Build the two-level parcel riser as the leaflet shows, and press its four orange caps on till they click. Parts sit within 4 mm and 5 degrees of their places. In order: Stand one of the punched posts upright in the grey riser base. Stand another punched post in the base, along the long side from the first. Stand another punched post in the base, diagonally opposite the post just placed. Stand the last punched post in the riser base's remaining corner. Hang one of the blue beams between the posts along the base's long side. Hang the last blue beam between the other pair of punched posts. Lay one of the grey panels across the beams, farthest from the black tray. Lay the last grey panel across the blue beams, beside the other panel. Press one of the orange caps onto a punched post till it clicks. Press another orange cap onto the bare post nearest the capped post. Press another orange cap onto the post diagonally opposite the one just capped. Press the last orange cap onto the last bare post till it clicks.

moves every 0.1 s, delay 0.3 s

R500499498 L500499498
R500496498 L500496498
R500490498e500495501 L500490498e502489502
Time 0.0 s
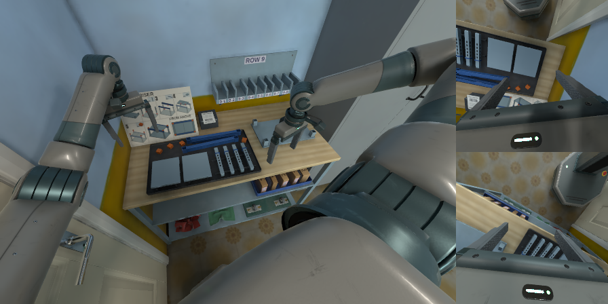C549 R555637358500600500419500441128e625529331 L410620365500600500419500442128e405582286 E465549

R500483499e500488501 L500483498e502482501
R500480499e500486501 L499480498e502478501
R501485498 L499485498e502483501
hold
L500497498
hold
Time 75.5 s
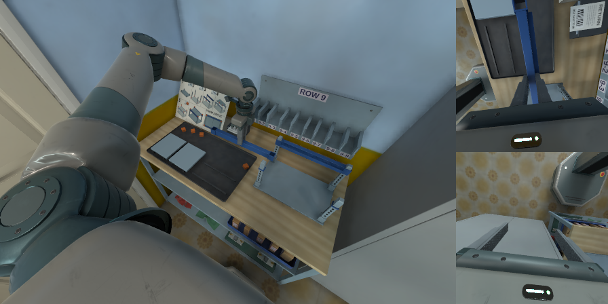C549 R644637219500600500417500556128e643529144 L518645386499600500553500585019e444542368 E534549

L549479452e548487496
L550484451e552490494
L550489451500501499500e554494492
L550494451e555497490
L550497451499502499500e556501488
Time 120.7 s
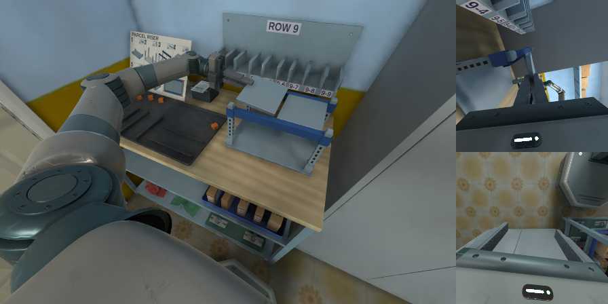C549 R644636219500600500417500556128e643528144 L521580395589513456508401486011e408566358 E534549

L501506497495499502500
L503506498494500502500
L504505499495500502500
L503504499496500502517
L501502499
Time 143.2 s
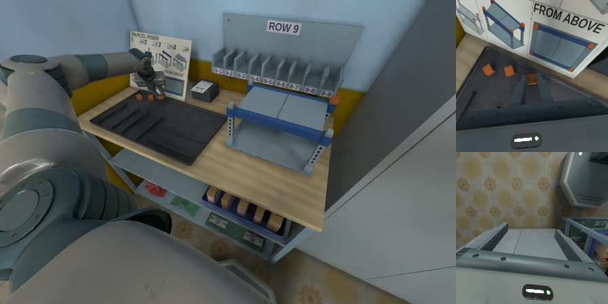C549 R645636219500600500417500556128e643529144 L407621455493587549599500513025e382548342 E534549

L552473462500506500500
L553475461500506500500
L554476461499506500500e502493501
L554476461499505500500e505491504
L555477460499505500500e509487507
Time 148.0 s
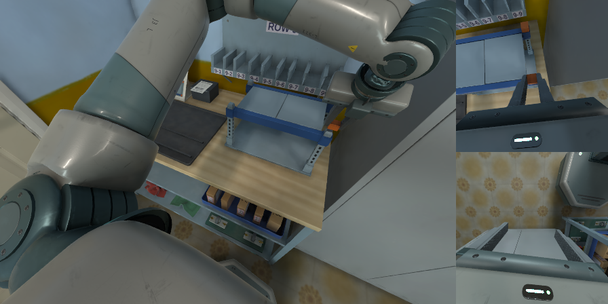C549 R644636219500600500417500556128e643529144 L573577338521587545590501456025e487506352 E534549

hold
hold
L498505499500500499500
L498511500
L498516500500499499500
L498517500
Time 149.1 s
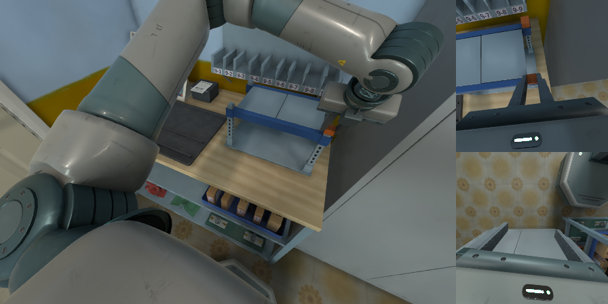C549 R644636219500600500417500556128e643529144 L573584339522586545590500457025e488509354 E534549

hold
hold
hold
L498511501
L498507501
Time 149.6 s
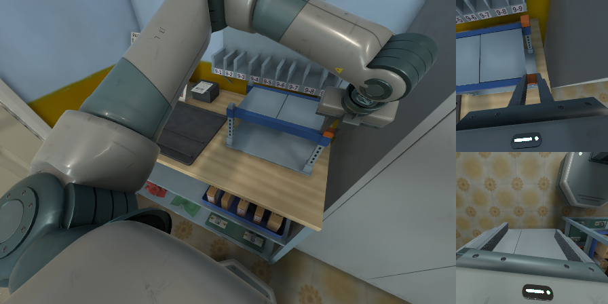C549 R645637219500600500417500556128e643529145 L573584339523585547590500457025e489510354 E534549

L498504501
L498501501498500501517
hold
hold
hold
L498496498
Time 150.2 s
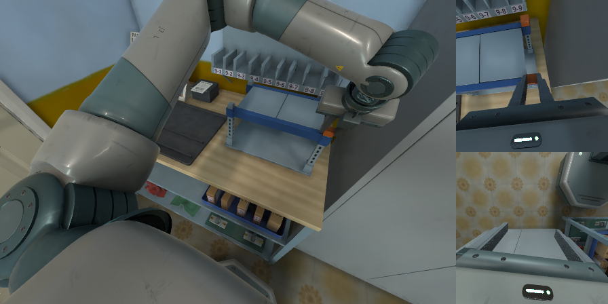C549 R644636219500600500417500556128e643529144 L573584339522586546590500457041e488510354 E534549

L497492496e500493497
L495486494
L490478491
L483472492500499500500
L471476503500498500500
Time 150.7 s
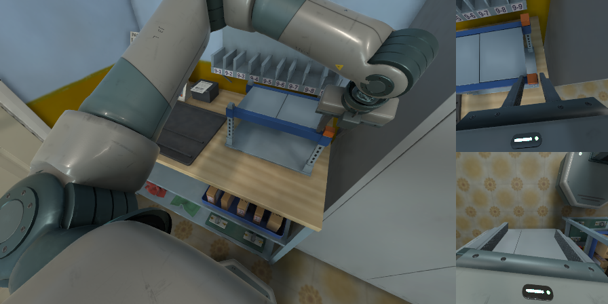C549 R644636219500600500417500556128e642528144 L573583338522586545590500457042e487508353 E534549

L459484517500496500500
L450493530500494500500e450500514
L444497537500493500500e443503515
L442499540500492500500e439506514
L441499540500492500500e437509512
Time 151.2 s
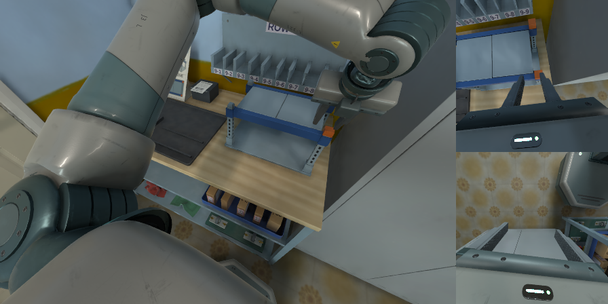C549 R644636219500600500417500556128e642529144 L563575340521586546591500459042e475504355 E534549

L441500541500492501500e436512510
L441500541500493501500e436514507
L440501541500493501500e436516504
L441502541500493500500e436517501
L441503541500492500500
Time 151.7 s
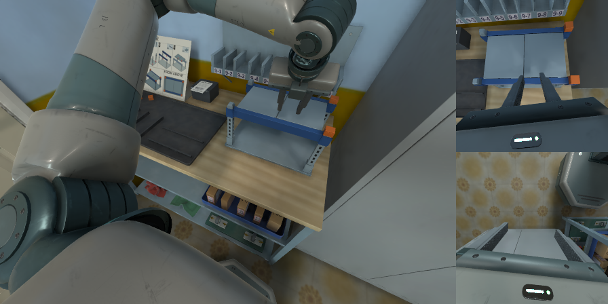C549 R644636219500600500417500556128e643528144 L539574356516586548595499469042e449507359 E534549

L441504541500492500500
L441505541500492500500
L441506541500492500500e443522490
L441507541501492501500
L441508540501493501500
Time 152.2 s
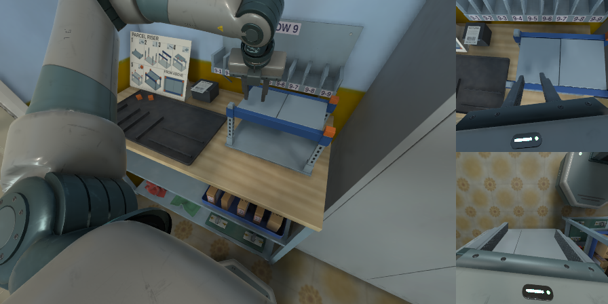C549 R644636219500600500417500556128e643528144 L516576373511587549598499479042e423516359 E534549

L441509540501493501500
L441511540500493500500
L441512540500492500500e459524483
L442513540500492500500e462522482
L442513540501492500500e466521482
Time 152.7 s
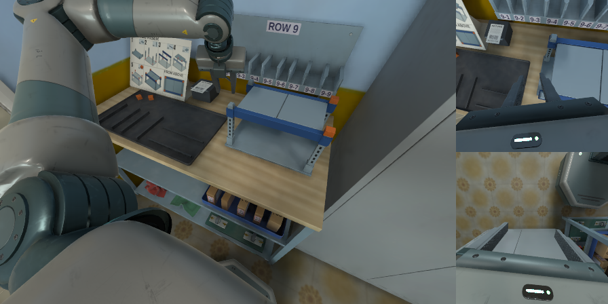C549 R645636219500600500417500556128e643528144 L492579390506587550599500489042e401527353 E534549

L443515539501493500500e470522483
L443516539501493500500e472520483
L443518539501493500500
L443518539501493500500
L444519539500493501500
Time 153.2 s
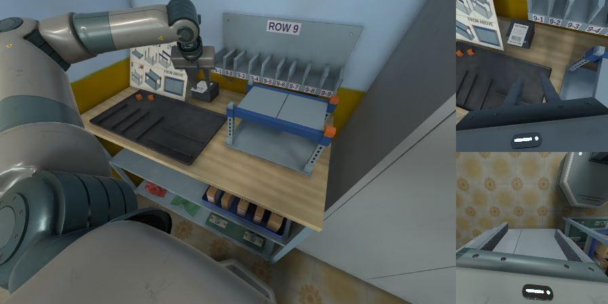C549 R645636219500600500417500556128e643528144 L468585406501587550600499500042e386536345 E534549

L444519538500493501500
L444520538501493500500
L444521538501493500500
L444521538501493500500
L445522538501493500500
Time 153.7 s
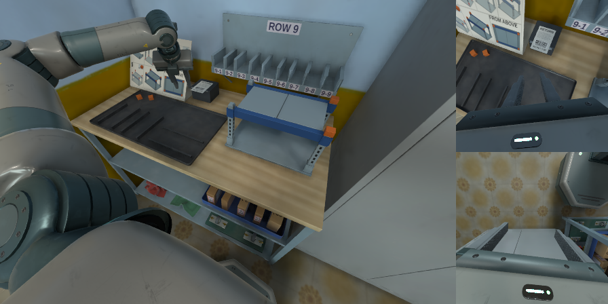C549 R645636219500600500417500556128e643529144 L445593423495587549600500510042e379543340 E534549

L445522538501493500500
L445523537501493500500e503500502
L446523537501493501500e506499506
L446522537501493501500
L446522537501493501500
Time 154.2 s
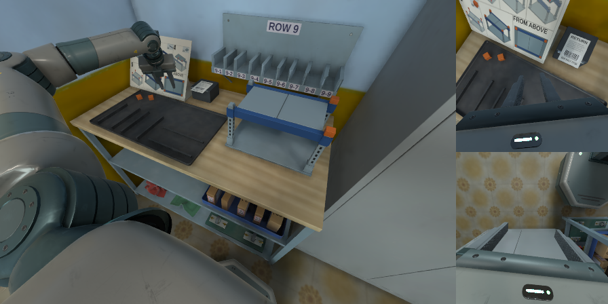C549 R645636219500600500417500556128e643529144 L422603439491587549598499520042e377546338 E534549

L448522536501493500500
L452521534501493500500
L458518529501494500500
L467515524501495500500
L477510517
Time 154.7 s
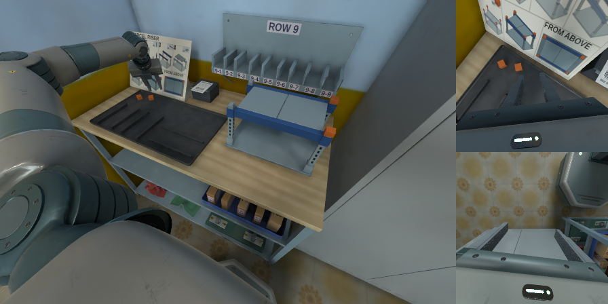C549 R645636219500600500417500556128e643529144 L399613454486587547596500529042e382547343 E534549

L486505511
L492502506
L496500503
hold
hold
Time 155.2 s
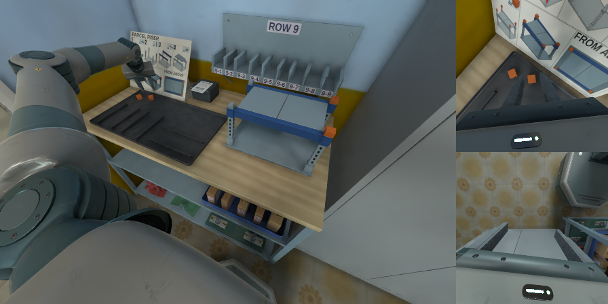C549 R645636219500600500417500556128e643529144 L388619462484587547594499534042e388548347 E534549

hold
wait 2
L501498498
L502498498
hold
hold
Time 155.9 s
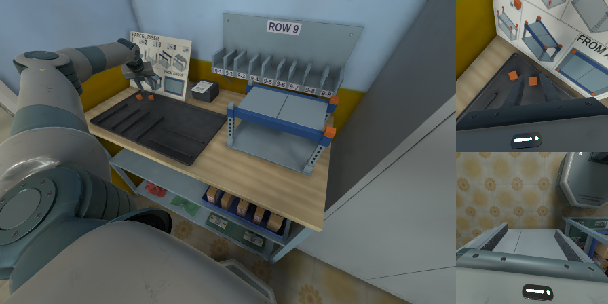C549 R645636219500600500417500556128e643529144 L387619463483587547594499534042e388548348 E534549

hold
L500503498
L500508498
L500517499
L500523499500499501500
L500525500
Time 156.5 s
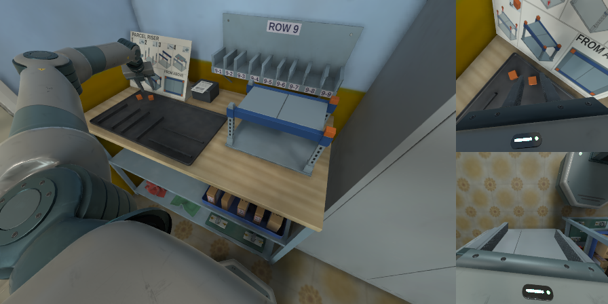C549 R645636219500600500417500556128e643529144 L387620463483587547594499535042e388548348 E534549

L500523499
Re500502500 L500517499e506503504
L500511499
L500506499
hold
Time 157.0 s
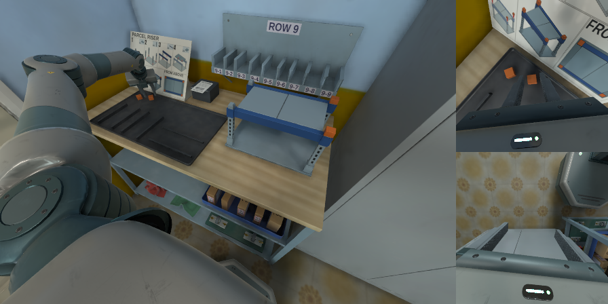C549 R645636219500600500417500556128e643529144 L387629463482587547594500535042e390551349 E534549

hold
L500499499500500500460
L500498499500500500460
L500498499500500500463
hold
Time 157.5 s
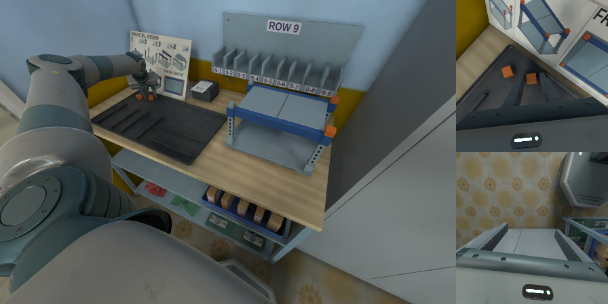C549 R645636219500600500417500556128e643528144 L387631463482587547594500535042e391551349 E534549

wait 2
L500491499
L501482498
L505466496500501500500
L512453494500503500500
L526447490500505500500
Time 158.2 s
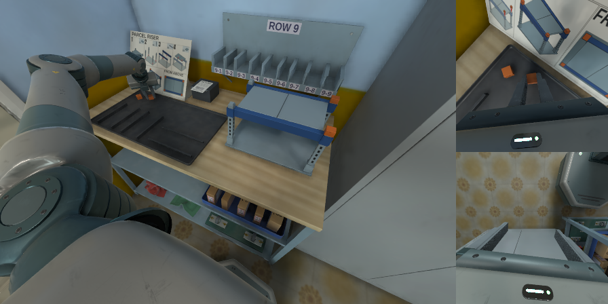C549 R645636219500600500417500556128e643528144 L387630463482587547594500535025e390550349 E534549

L540449485500507500500
L551455481500508500500
L557460479500510500500
L560464478500510500500e497487496
L561465478500511500500
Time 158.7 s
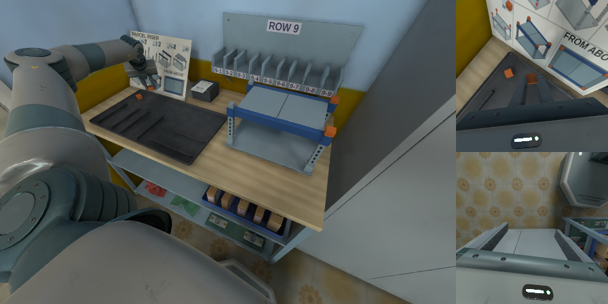C549 R645636219500600500417500556128e643528144 L397612460485586548595500530025e385545345 E534549

L562466477499511499500
L562467477499511500500
L563468477499511500500
L563468477500511500500
L563468477500511499500
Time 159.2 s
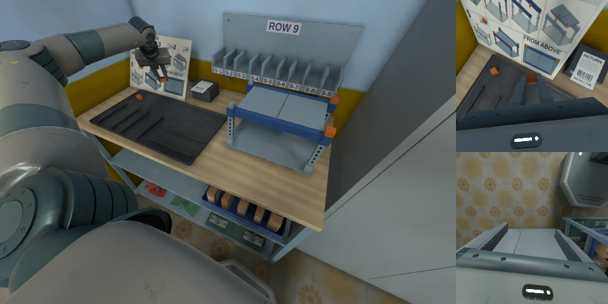C549 R645636219500600500417500556128e643528144 L422598451492586550599500515025e385541344 E534549

L563469476500511499500e517483510
L564471476499511499500e520481511
L564472476499511500500e523480512
L565474476500511500500e526481513
L565476475500511500500e526482512
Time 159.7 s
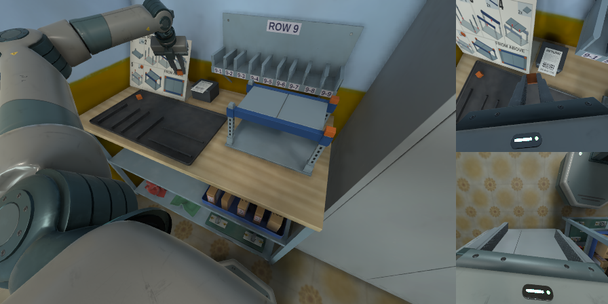C549 R645636219500600500417500556128e643528144 L448585442500586550600500500025e390535348 E534549

L566478475500512500500e531482514
L567481475500512500500e532481513
L568485475500512499500
L568489474500512499500
L569492474500512499500
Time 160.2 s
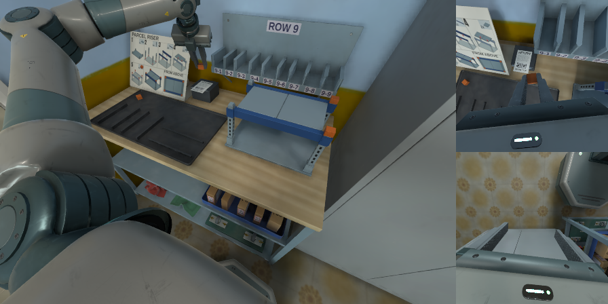C549 R645636219500600500417500556128e643529144 L475575433508587550599501484025e401527353 E534549

L568495474500512500500
L567496475500512500500e542487512
L562499476499511500500e541488510
L551505480500509499500
L538513484500507499500
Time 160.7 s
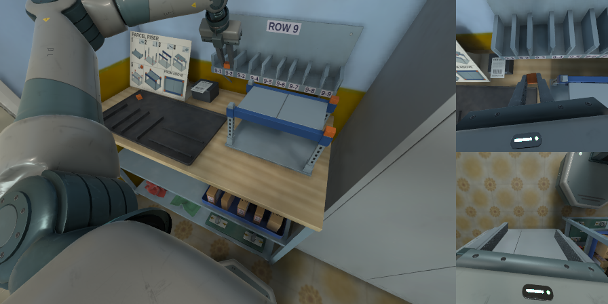C549 R645636219500600500417500556128e643528144 L504571423516586548594501467025e416522358 E534549

L523516490
L511514495
L503509498
hold
L499502499
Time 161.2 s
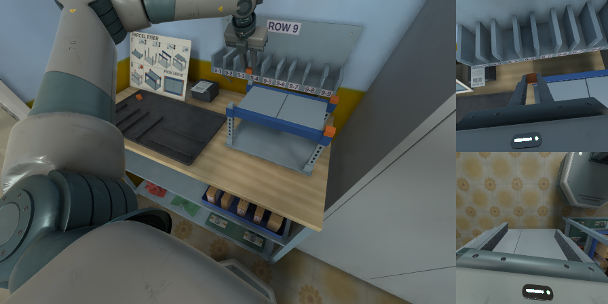C549 R644636219500600500417500556128e643528144 L522575416521587546590500457025e426521361 E534549

hold
hold
L499499500
hold
hold
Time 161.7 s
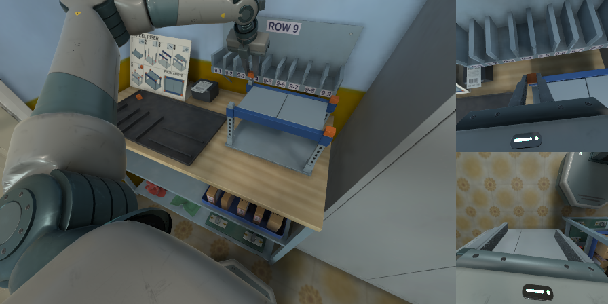C549 R644636219500600500417500556128e643528144 L522577416521586545590500457025e426521361 E534549

hold
hold
L498499500
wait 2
L498505498500501500500
L498511497
L498516497
L498517499
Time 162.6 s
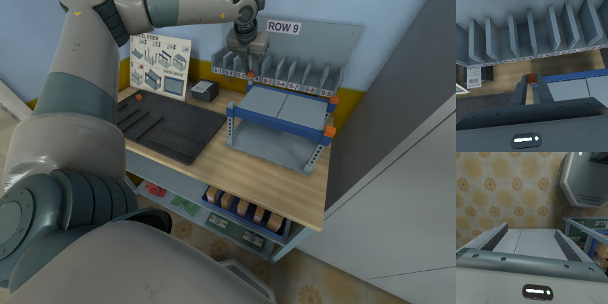C549 R644636219500600500417500556128e643528144 L522577416522586545590500457025e426521361 E534549

L498517500
L498516500
L499515499
L498515499
hold
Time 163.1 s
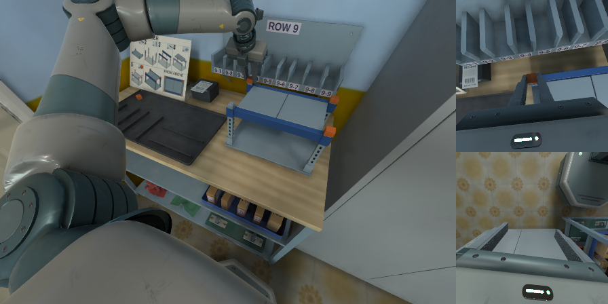C549 R644636219500600500417500556128e643528144 L522584416522586546590500456025e425525362 E534549

hold
hold
hold
hold
L497510500
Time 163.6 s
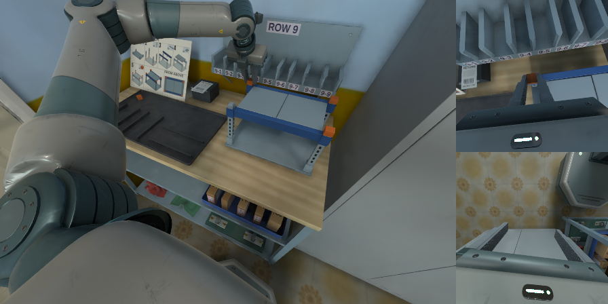C549 R645636219500600500417500556128e643529145 L522584416523585547590500456025e425526363 E534549

L497506500e502497500
L498503501
L498501501498500501517
L498500500
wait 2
L499496498
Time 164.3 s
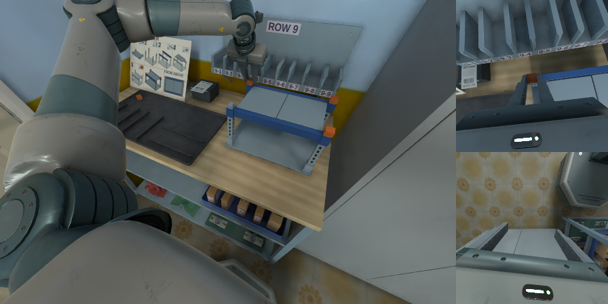C549 R645636219500600500417500556128e643529144 L522585416522587545590500456041e425524362 E534549

L497492496
L495486493
L489479490
L481475489500498500500
L468483497500495500500
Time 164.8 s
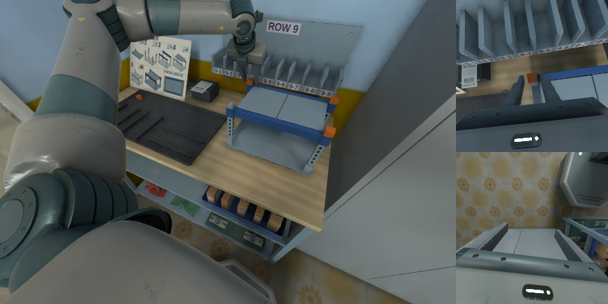C549 R644636219500600500417500556128e643528144 L521583415522587545590500456042e424524361 E534549

L456496506500492500500
L445509516500489500500e466512491
L438516522500487500500e463514489
L434518524500487500500e463516488
L433518524500487500500e463517487
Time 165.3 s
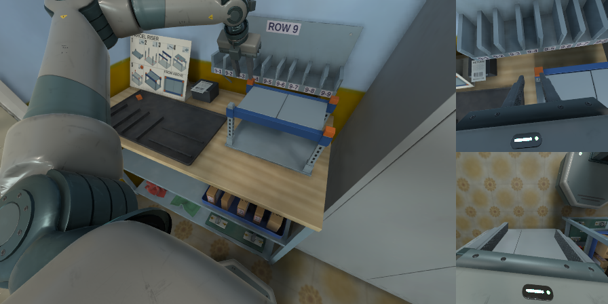C549 R644636219500600500417500556128e643528144 L511577414519587546592500461042e414524358 E534549

L432519524500486500500
L433519524500486500500
L433519524500486500500
L433519523500487500500
L433519523500487501500
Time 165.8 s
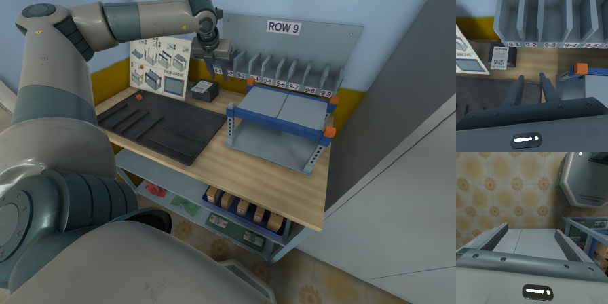C549 R645636219500600500417500556128e643528144 L484585424511587549598500479042e399531353 E534549

L433519523500486501500e478513487
L433519524500486501500e481511488
L433518524501486500500e482511488
L433518523501486500500e484511489
L433518523501486500500
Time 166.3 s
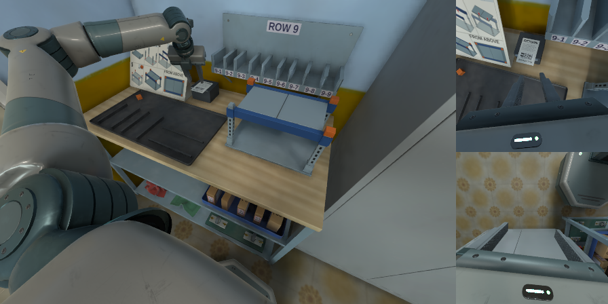C549 R645636219500600500417500556128e643529144 L456593434501587550600500499042e388538347 E534549

L433518523500487500500
L433519523500487501500
L433519522500487501500
L434518522501486501500
L434518522501486500500
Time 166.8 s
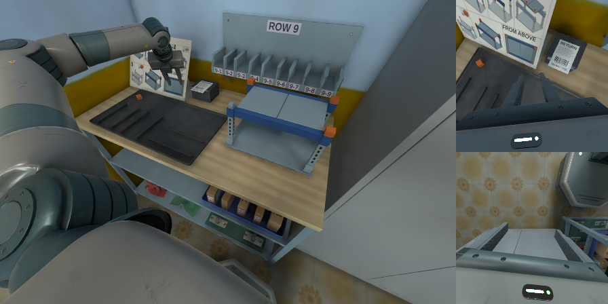C549 R645636219500600500417500556128e643528144 L429601444492587549598499518042e383543343 E534549

L433518522501486500500e505501505
L433518523501486500500e509501508
L434517523501487501500
L436517522501487501500
L440516520501488501500
